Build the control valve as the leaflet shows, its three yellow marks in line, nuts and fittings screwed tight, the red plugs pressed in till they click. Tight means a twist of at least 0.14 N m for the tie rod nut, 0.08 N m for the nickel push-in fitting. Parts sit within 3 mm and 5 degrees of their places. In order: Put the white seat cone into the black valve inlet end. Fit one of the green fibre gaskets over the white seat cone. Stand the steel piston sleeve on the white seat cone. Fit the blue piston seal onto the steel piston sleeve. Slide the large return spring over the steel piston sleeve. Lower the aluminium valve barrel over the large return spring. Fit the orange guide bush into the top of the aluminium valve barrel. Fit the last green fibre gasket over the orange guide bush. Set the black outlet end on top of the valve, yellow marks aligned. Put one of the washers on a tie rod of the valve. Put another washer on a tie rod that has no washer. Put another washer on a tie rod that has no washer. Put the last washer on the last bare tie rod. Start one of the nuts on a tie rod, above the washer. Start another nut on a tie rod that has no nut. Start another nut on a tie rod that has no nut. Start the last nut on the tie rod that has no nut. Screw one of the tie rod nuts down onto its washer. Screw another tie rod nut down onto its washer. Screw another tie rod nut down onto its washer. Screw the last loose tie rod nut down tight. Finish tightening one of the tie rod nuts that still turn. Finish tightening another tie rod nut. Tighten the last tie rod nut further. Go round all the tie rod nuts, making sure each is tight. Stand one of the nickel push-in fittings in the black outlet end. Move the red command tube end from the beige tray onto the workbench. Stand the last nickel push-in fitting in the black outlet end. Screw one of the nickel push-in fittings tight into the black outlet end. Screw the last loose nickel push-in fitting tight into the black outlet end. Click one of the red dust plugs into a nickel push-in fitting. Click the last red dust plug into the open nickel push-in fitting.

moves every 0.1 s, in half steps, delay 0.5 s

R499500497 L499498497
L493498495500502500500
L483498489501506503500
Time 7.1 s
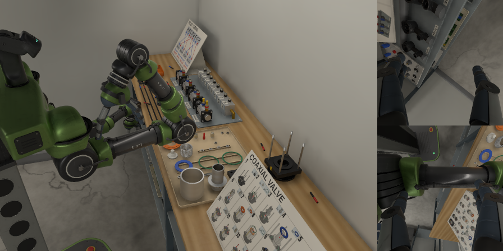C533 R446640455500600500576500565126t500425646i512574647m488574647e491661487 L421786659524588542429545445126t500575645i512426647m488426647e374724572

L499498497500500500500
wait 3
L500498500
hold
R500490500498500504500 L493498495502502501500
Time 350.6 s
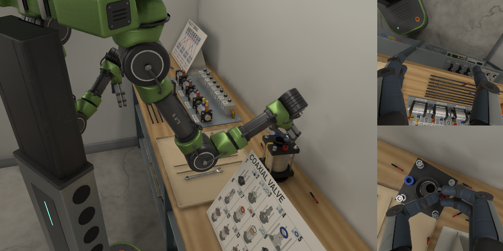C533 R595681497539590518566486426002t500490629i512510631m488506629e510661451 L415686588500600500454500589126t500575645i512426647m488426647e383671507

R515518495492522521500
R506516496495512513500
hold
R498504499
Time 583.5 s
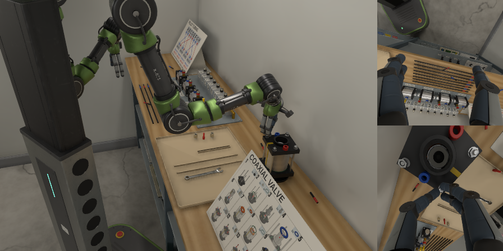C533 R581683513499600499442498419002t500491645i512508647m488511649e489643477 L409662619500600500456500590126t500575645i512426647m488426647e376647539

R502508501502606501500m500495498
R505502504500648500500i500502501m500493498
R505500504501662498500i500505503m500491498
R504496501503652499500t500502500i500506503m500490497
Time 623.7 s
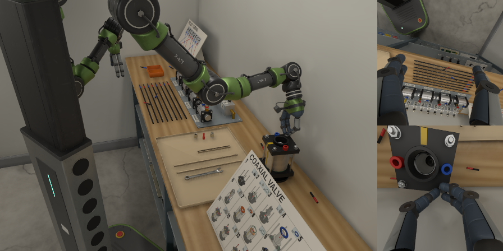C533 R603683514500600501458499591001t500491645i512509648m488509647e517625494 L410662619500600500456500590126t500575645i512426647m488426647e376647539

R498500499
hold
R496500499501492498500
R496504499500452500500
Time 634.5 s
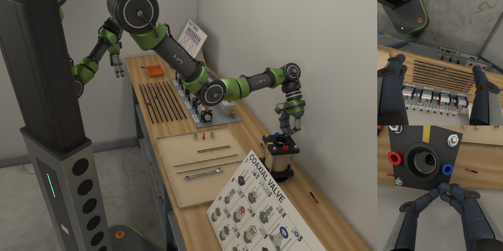C533 R603684514500600502465498594000t500491645i512508646m488507647e517625493 L409662620500600500456500590126t500575645i512426647m488426647e376647539

R499518504499432496500m500496499
R496518501499528497500m500497499
R496510494501606498500m500496498
R499504491500646500500i500501500m500495498
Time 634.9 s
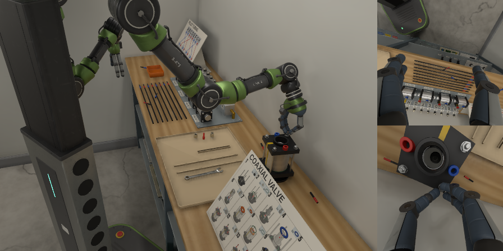C533 R603682514498600501427498568002t500491645i512508647m488512648e513629492 L409662619500600500456500590126t500575645i512426647m488426647e376647539

R497500490499662497500i500505502m500495498
R494496494496652499500i500508503m500495499
R494492498496572499500i500510504
R497486501496476499500i500512505m500498501
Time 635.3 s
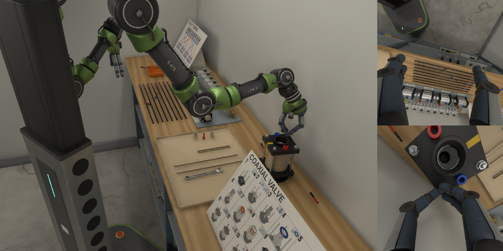C533 R603684514499600500409499541000t500491645i512506646m488509647e507633488 L409662619500600500456500590126t500575645i512426647m488426647e376647539

R503484499498398499500i500512504m500502501
R506484496500356500500i500505502m500503501
R505494498499340497500i500495498m500503500
R501508503499352496500i500492497m500502500
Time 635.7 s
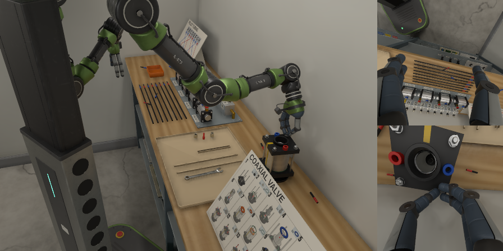C533 R602684514500600502465498594000t500491645i512507646m488505645e516626493 L409662619500600500456500590126t500575645i512426647m488426647e376647539

R497518503499432496500i500492497
R496518501499528497500
R496512494501606498500m500502501
R499508491500648500500m500504503
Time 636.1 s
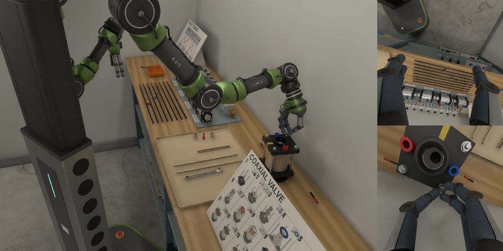C533 R603682514498600501427498568004t500491645i512517650m488506646e513629492 L409662619500600500456500590126t500575645i512426647m488426647e376647539

R497500490498664499500i500499499m500504503
R494494494496652499500i500498500m500504503
R492488497496572499500m500501501
R496482501496476499500m500497499
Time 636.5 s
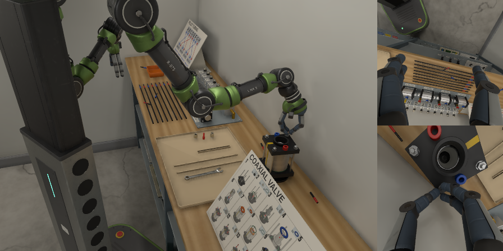C533 R603684514499600501409499541000t500491645i512509647m488506645e507633488 L409662619500600500456500590126t500575645i512426647m488426647e376647539

R503480499498396499500i500501501m500493496
R506482496498356499500i500502501
R505496498499340497500i500501500m500498498
R503510503499352497500m500501500
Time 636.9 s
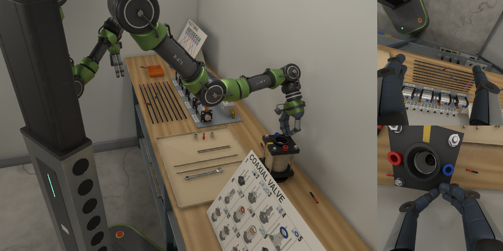C533 R602684514500600502465498594002t500491645i512507646m488512649e516626493 L409662619500600500456500590126t500575645i512426647m488426647e376647539

R499518504499432496500m500502501
R496518501501528498500
R496512494501606498500m500503502
R499506489500646500500m500504503
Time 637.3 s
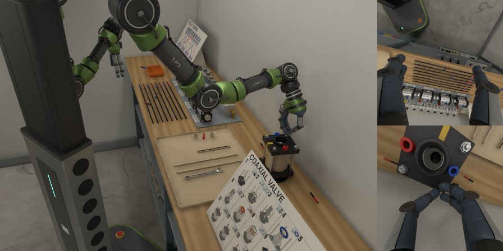C533 R603682514498600501427498568000t500491645i512508647m488506646e513629492 L409662619500600500456500590126t500575645i512426647m488426647e376647539

R497500490498662499500m500506504
R492498493496652499500i500503501m500506504
R492486497496572499500m500506503
R497474501496476499500i500506502m500504501
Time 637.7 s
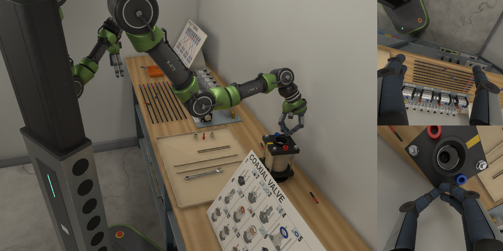C533 R603684514499600500406499535000t500491645i512508647m488507646e507633488 L409662619500600500456500590126t500575645i512426647m488426647e376647539

R502472501498398499500i500507503m500500499
R504476493500358500500i500506502m500496497
R493486459499346497500i500499500
R484492429499346497500i500496499
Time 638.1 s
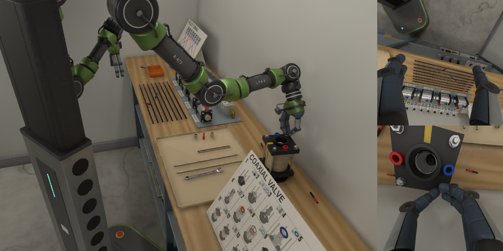C533 R602684513500600502465498594000t500491645i512506646m488510649e516626493 L409662619500600500456500590126t500575645i512426647m488426647e376647539

R478498429499382496500i500495498
R479502450499428496500m500499500
R484504478
R490504492501488498500
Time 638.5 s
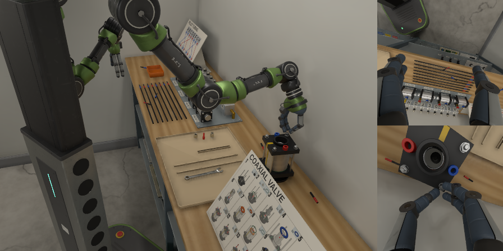C533 R603681514499600501435498576004t500491645i512513648m488511648e513629492 L410662619500600500456500590126t500575645i512426647m488426647e376647539

hold
hold
hold
hold
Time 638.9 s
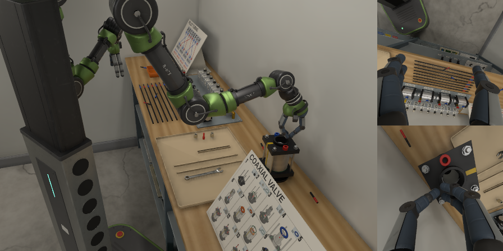C533 R600681504499600500401499515001t500491645i512509647m488509646e502637482 L409662619500600500456500590126t500575645i512426647m488426647e376647539

hold
R498498499
hold
hold
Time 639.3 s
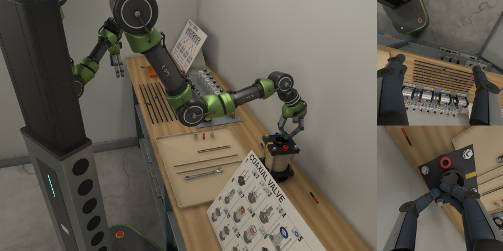C533 R600681504500600500401500512000t500491645i512508647m488508647e500638481 L409662619500600500456500590126t500575645i512426647m488426647e376647539

R511496542
R520496577
R521496579
hold
R505502523
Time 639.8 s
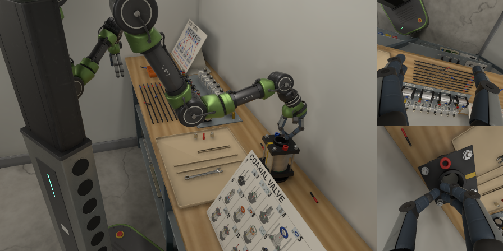C533 R600681504500600500401500512000t500491645i512508647m488508647e500638481 L409662619500600500456500590126t500575645i512426647m488426647e376647539

R498506506
R498512499
R497518497500508500500
R501518496500550500500
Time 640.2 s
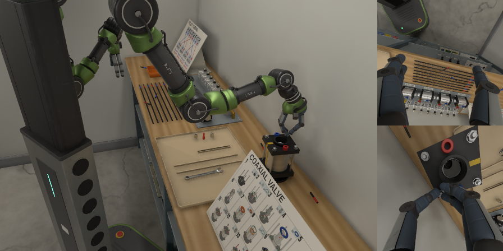C533 R602681512500600500401500512000t500491645i512508647m488508647e504636485 L409662619500600500456500590126t500575645i512426647m488426647e376647539

R504512495500598500500
R504504493498636499500
R499498489498656499500m500499500
R494496492496664499500i500500501m500498500
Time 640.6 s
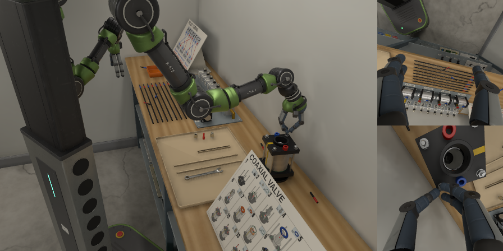C533 R603682515500600500401500512000t500491645i512508647m488508647e505635486 L409662619500600500456500590126t500575645i512426647m488426647e376647539

R493492496496652499500m500497499
R494488500496570499500i500501502m500495499
R497484501496474499500i500502502m500494498
R503482499498394499500i500502501
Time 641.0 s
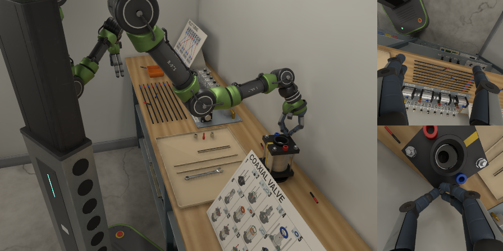C533 R603684514498600501412498548000t500491645i512508646m488509647e509632489 L409662619500600500456500590126t500575645i512426647m488426647e376647539

R506484496500354500500i500502500m500501500
R505496498501340498500i500500498m500503501
R503508503499350496500i500499498
R499516504499432496500i500499499m500502501
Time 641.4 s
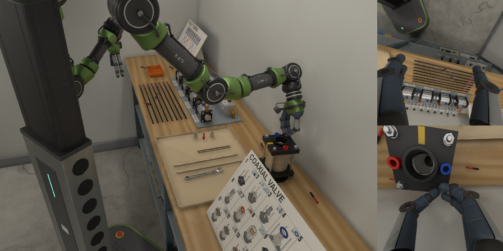C533 R603684514500600501470499595000t500491645i512507647m488508647e518624495 L409662619500600500456500590126t500575645i512426647m488426647e376647539

R496518501499528496500
R495510496501606498500m500502500
R497502490501646498500m500503500
R496500492498662499500i500502502m500505501
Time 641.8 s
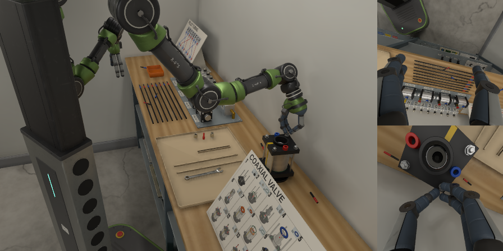C533 R603682514498600501420498560000t500491645i512509647m488505646e511631490 L409662619500600500456500590126t500575645i512426647m488426647e376647539

R493496496496652499500i500504503m500506502
R494490500496572499500i500506504m500505503
R497486503498476499500i500509505
R504482501500396500500i500510504m500500502
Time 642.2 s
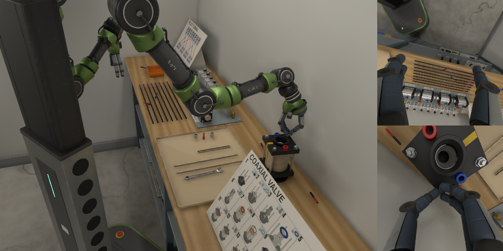C533 R603684514499600500409499541000t500491645i512507646m488506646e509632489 L409662619500600500456500590126t500575645i512426647m488426647e376647539

R507484498500356500500i500509502m500496499
R505496498499340497500i500500498
R501508503499352496500i500495497
R497518503499432496500i500493497m500498499
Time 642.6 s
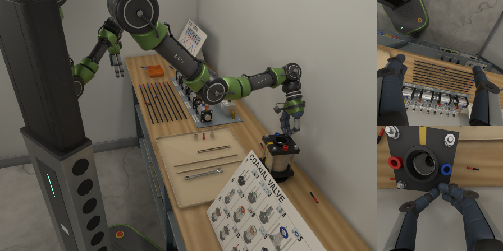C533 R602684513500600501469499595001t500491645i512506646m488511647e518624494 L409662619500600500456500590126t500575645i512426647m488426647e376647539

R496518501499528496500m500499499
R498510495501606498500
R499502491501646498500i500498499
R499498491499662497500i500499500
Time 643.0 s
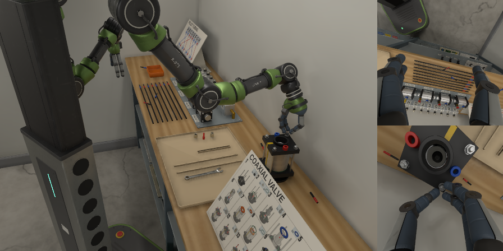C533 R603682514498600501427498568005t500491645i512515650m488511648e511631490 L409662619500600500456500590126t500575645i512426647m488426647e376647539

R494494494496652499500i500500501
R494488498496572499500i500502502m500497499
R497482501498476499500i500503503m500496498
R503482499498396499500i500504503m500495498
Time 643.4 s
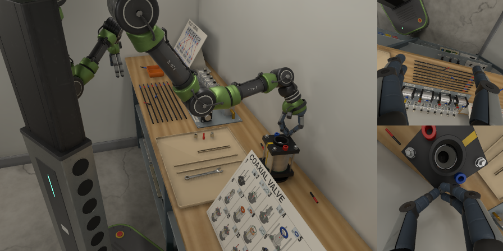C533 R603684514499600500413499549000t500491645i512508646m488508647e509632489 L409662619500600500456500590126t500575645i512426647m488426647e376647539

R508484496500356500500i500504502m500499500
R505496498499340497500i500500499m500501501
R503508503499352496500i500498498m500502501
R497518503499432496500
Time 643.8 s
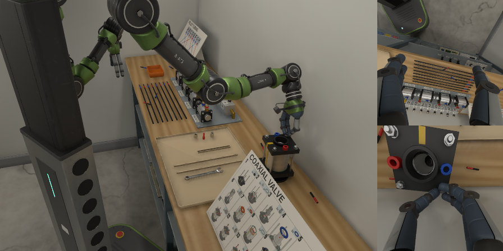C533 R602684514500600501469499595000t500491645i512507646m488509647e518624494 L409662619500600500456500590126t500575645i512426647m488426647e376647539

R496518501499528496500
R496510494501606498500m500502501
R499502491501646498500m500503501
R496500492498664499500m500504502
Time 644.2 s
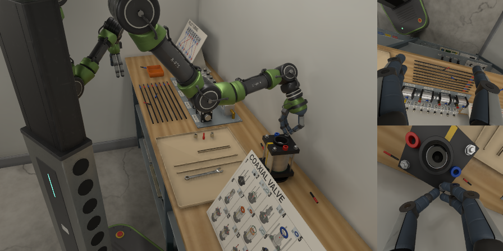C533 R603682514498600501420498560000t500491645i512511649m488506646e511631490 L409662619500600500456500590126t500575645i512426647m488426647e376647539

R493496496496652499500i500505502m500505503
R494492500496572499500i500506503m500505503
R497486503498476499500i500508503
R504484501500396500500i500509503
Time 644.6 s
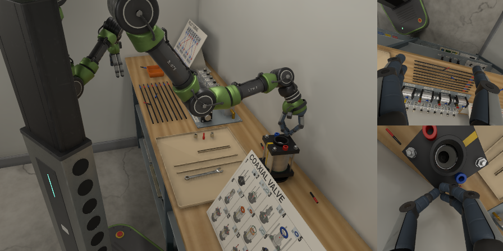C533 R603684514499600500409499541000t500491645i512507646m488507646e509632489 L409662619500600500456500590126t500575645i512426647m488426647e376647539

R507484498500356500500i500508502m500500499
R505496498499340497500i500500499m500497498
R502508501499352496500i500495498m500496498
R497516501499432496500i500494498
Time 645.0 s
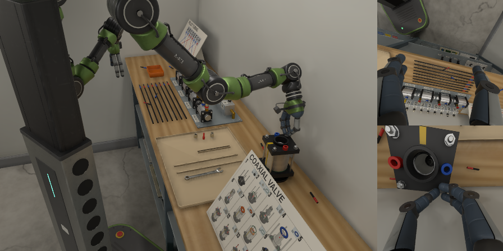C533 R602684513500600501469499595000t500491645i512507646m488509647e518624494 L409662619500600500456500590126t500575645i512426647m488426647e376647539

R496518501499528496500i500495499
R497510497501606498500
R499502491501646498500i500497499
R496500492498664499500
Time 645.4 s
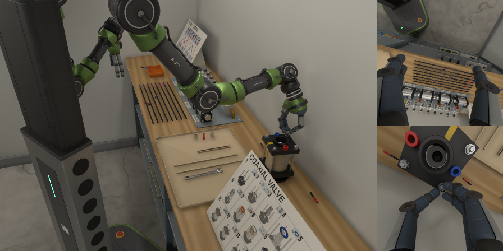C533 R603682514498600501420498559005t500491645i512515649m488511648e511631490 L409662619500600500456500590126t500575645i512426647m488426647e376647539

R494496494496652499500
R496490499496572499500i500501501m500500501
R499484502496476499500i500503502
R504480499498396499500i500505503
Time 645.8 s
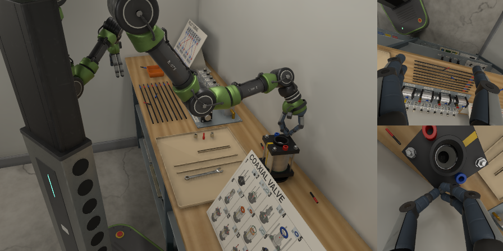C533 R603684514499600500409499541000t500491645i512509647m488508646e509632489 L409662619500600500456500590126t500575645i512426647m488426647e376647539

R508482496500356500500i500505502
R505496498501340498500i500502500m500499499
R502510501499352496500i500499499
R497518503499432496500i500497498m500500499
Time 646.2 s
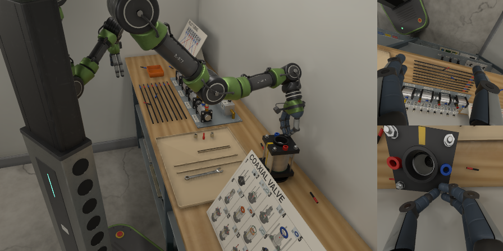C533 R602684514499600501469499595000t500491645i512506646m488509647e518624494 L409662619500600500456500590126t500575645i512426647m488426647e376647539

R494518500499528496500
R496510494501606498500m500502501
R499502489501646498500i500499500m500503502
R496500492498664499500i500500501m500505503
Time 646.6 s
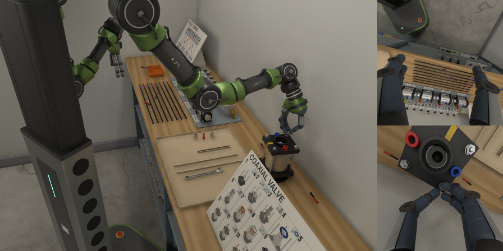C533 R603682514498600501420498559002t500491645i512511648m488508647e511631490 L409662619500600500456500590126t500575645i512426647m488426647e376647539

R491498495496652499500i500501502m500505503
R494490498496572499500
R501482498496476499500i500505503
R502484501498396499500i500507503m500501500
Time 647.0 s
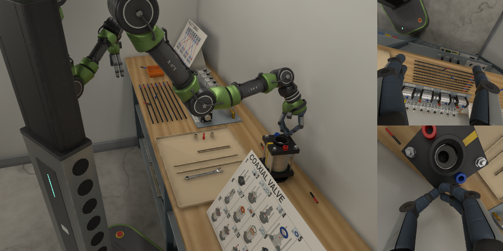C533 R603684514499600500409499541000t500491645i512508646m488507646e509632489 L409662619500600500456500590126t500575645i512426647m488426647e376647539

R501488504500364500500
R499492504499390497500i500499497m500497498
R497496501499434497500i500497497
Ri500497498
